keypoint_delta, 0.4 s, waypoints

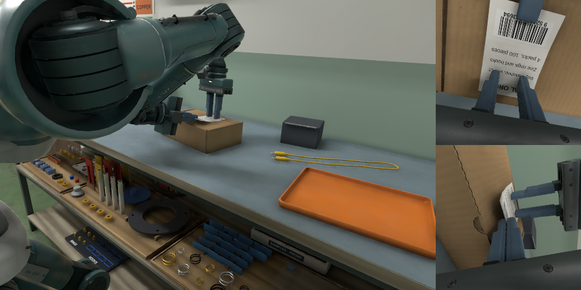R -68 220 841, 68 25 69, 18 -97 18, 0. L -6 220 902, -5 100 -5, -70 0 71, 25. Base. Camera 307, 1 34 94, 100 -4 0

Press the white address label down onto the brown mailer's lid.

R500497500497514496502485502 L500510500500500500500500500 B500500500
